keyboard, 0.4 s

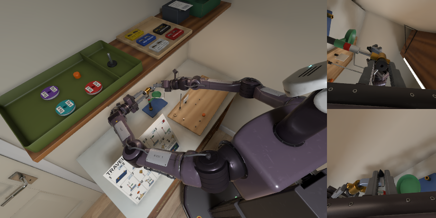R -88 771 750, -89 35 30, 46 71 53, 12. L -172 755 657, 66 0 75, -21 -96 18, 31. Base. Camera 988, -4 81 58, 100 5 0

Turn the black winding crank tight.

R> x12 L> d6 w8
